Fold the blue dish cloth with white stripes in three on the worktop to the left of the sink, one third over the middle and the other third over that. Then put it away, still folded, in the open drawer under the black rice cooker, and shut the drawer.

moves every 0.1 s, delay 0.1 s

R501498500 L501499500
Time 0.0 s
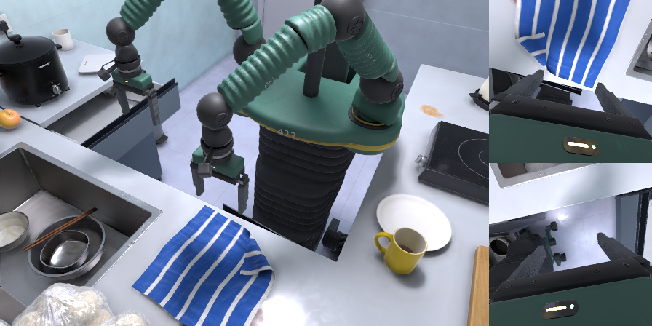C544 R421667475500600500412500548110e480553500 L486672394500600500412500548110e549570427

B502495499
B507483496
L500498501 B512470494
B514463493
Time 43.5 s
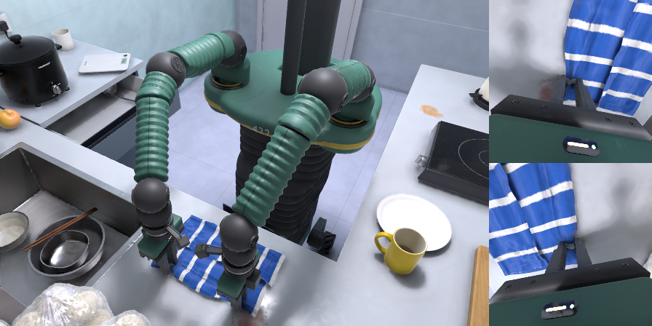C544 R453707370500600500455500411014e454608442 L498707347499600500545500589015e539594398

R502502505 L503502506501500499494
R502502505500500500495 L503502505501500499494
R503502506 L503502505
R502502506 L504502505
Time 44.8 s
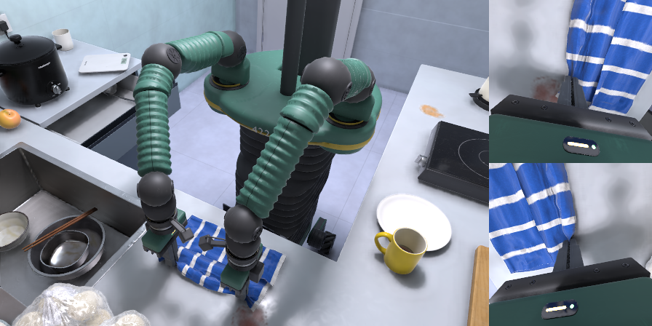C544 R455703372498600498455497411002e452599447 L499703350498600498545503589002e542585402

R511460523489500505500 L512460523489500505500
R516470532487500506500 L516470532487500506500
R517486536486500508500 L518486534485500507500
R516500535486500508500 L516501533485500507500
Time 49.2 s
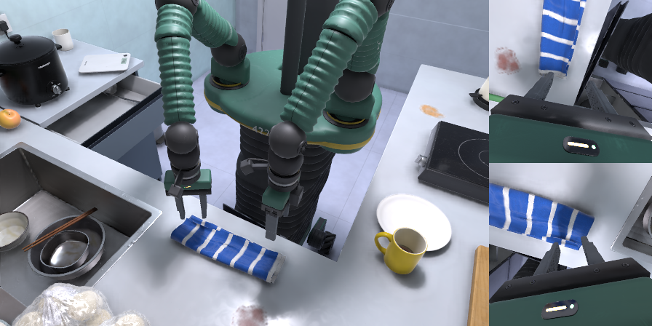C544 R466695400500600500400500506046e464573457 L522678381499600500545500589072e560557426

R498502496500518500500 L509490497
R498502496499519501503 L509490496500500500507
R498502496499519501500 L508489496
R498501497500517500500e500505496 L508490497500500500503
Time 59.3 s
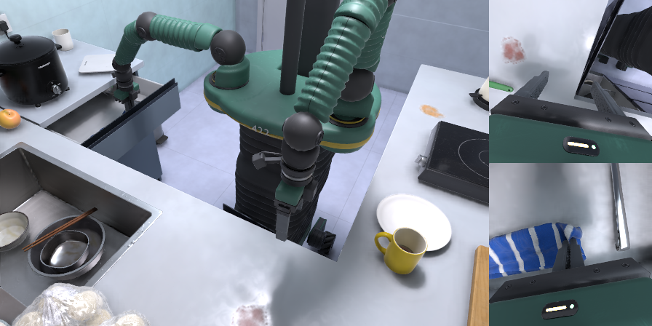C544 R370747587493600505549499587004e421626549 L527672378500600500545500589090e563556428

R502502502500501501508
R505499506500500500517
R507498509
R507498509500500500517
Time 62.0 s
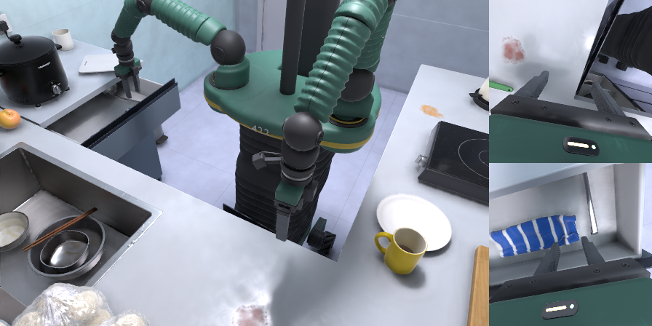C544 R379715591498600501550500587041e427596548 L527672378500600500545500589090e563556428

R541485472499500499494
R544493470
R543498470499500499495
R536510471500500500500
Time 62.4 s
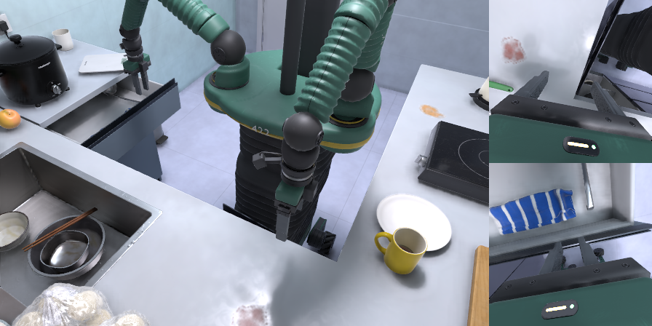C544 R396710579499600501550500587030e434581543 L528672378500600500545500589090e563556428

R527523473
R511535480500500501500
R497542488500500502500
R489533498501500502500
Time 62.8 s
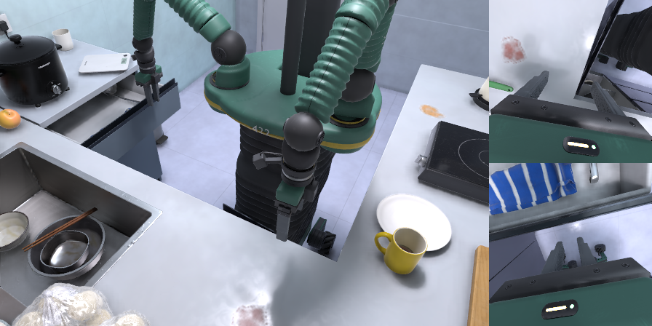C544 R404721569498600501550500587030e431586544 L528672378500600500545500589090e563556428

R486517504501500502500
R485505507501500503500
R485500508502500503500
R481498507502500504500
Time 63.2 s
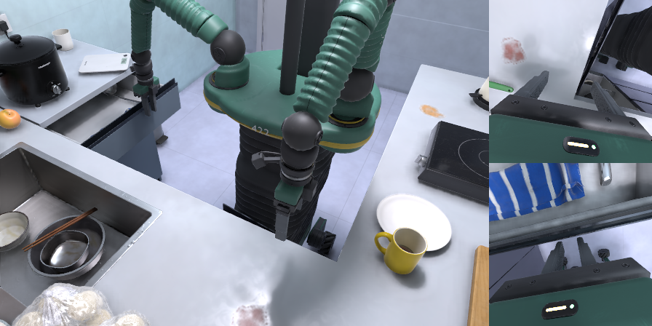C544 R398729571495600503550500587030e428591545 L527672378500600500545500589090e563556428

R475498507502500505500
R464498512504500507500
R459498514505500508500
R454498517505500510500
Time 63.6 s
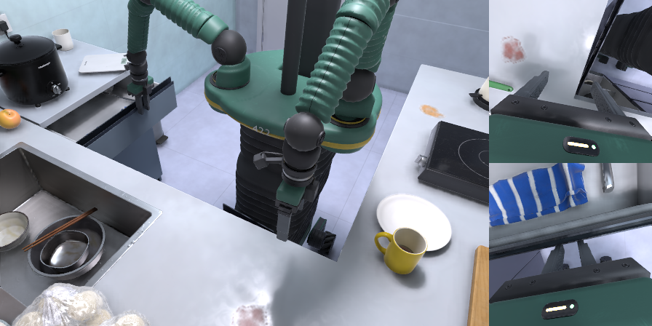C544 R387729574488599507549500587029e426595544 L528672378500600500545500589090e563556428

R451498520505500511500
R450497521506500511500
R450497521506500511500
R450497521506500511500
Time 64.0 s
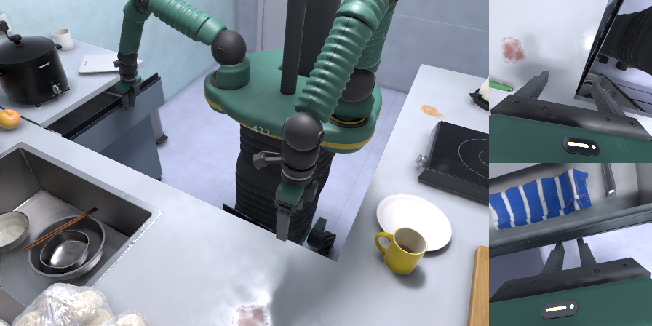C544 R368729583475596514549500587029e423603545 L528672378500600500545500589090e563556428

R452496520506500510500
R459496517505500509500
R467496514504500508500
R478497511503500505500
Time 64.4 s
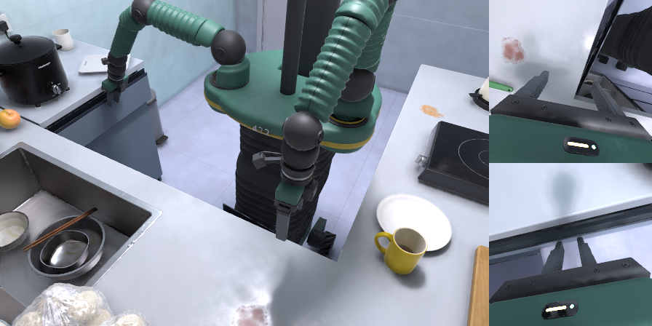C544 R349729590463590521549500587030e421613546 L527672378500600500545500589090e563556428

R487497507502500503500
R496498503
R500498501
hold
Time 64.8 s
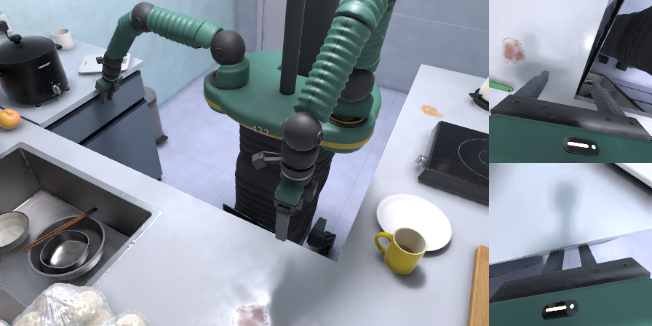C544 R343729593459588523549500587030e420616545 L527672378500600500545500589090e563556428

hold
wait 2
R500498501
R498498502
R497498503
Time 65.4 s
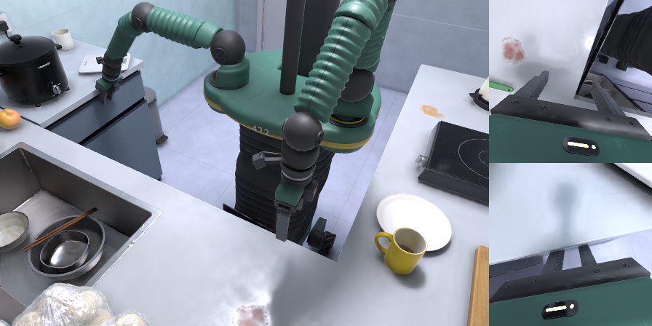C544 R343729593459588523549500587030e420617545 L527672378500600500545500589090e564556428

R497498503
R495498504
R493498505
R491498506
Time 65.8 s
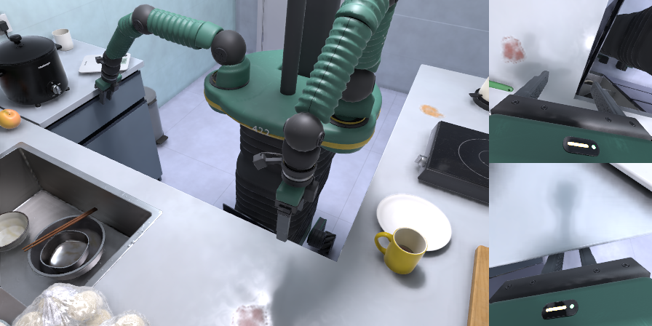C544 R343729593460589523549500587030e420619545 L528672378500600500545500589090e564556428

R489498507
R499500501500500500500
hold
R499500501500500500500
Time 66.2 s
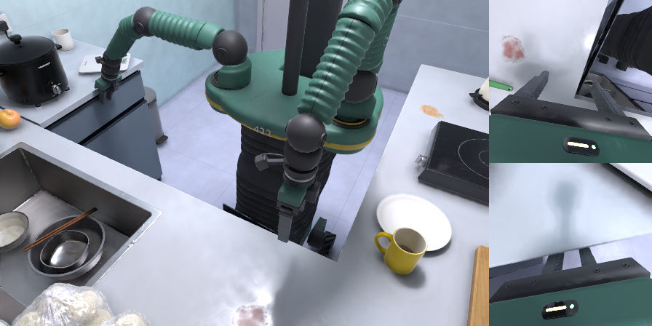C544 R343729593460589523549500587030e420618545 L528672378500600500545500589090e563556428

hold
R498499502
hold
R499498501501500501500
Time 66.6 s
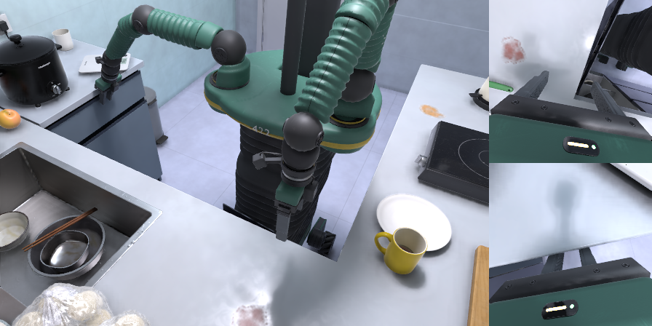C544 R343729593460589523549500587030e420618545 L528672378500600500545500589090e563556428

R504498499
R511496495500500501520
R522491488
R532484483500500501532
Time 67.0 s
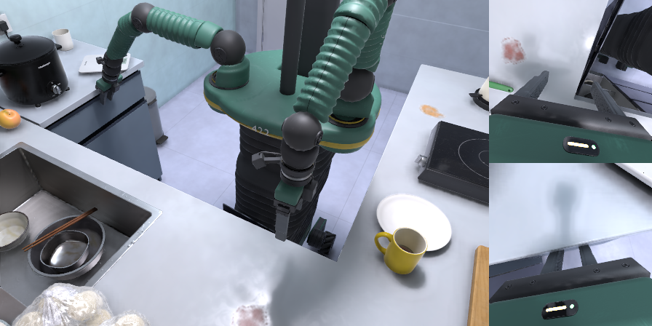C544 R345729592459588523549500587045e421611546 L527672378500600500545500589090e563556428

R539475479
R540469478500500500526
R533470482
R524476487
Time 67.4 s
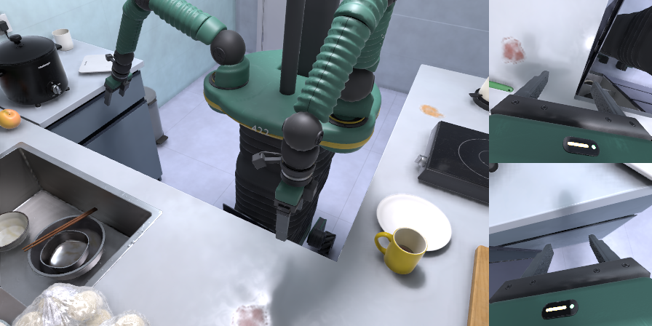C544 R362717582458588524549500587090e428592545 L528672378500600500545500589090e564556428

R513487494
R505495499
hold
hold
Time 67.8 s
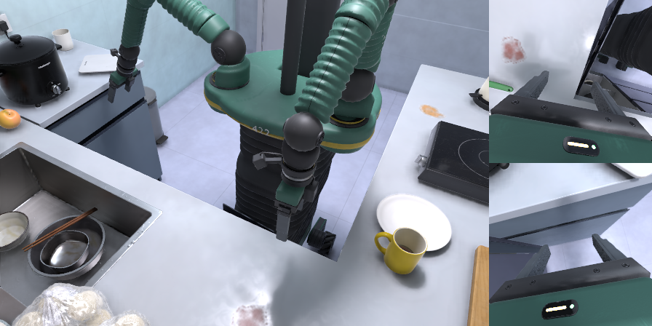C544 R365714581459588524549500587090e430588545 L528672378500600500545500589090e563556428

hold
hold
hold
hold
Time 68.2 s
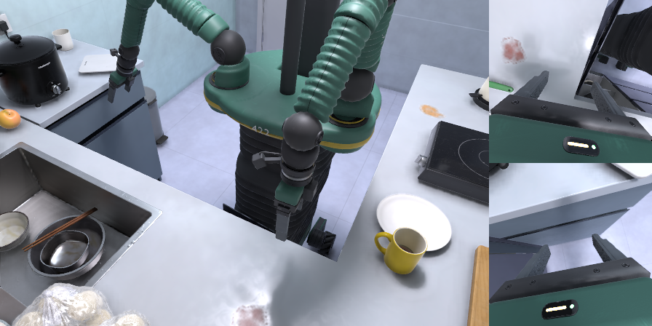C544 R365714581459588524549500587090e430588545 L527672378500600500545500589090e563556428

hold
hold
hold
hold
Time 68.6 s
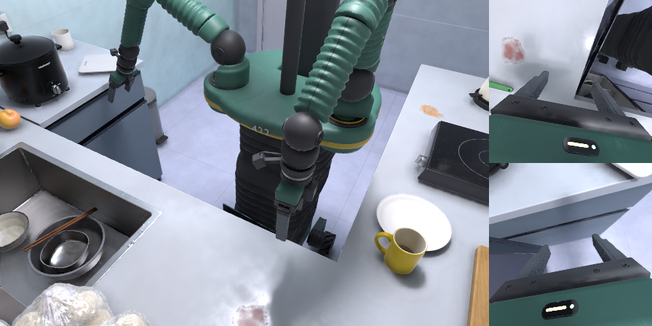C544 R365714581459588524549500587090e430588545 L527672378500600500545500589090e563556428

hold
hold
hold
hold
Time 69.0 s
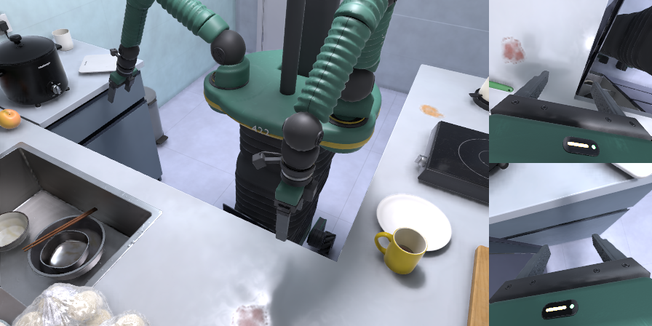C544 R365714581459588524549500587090e430588545 L527672378500600500545500589090e563556428

done
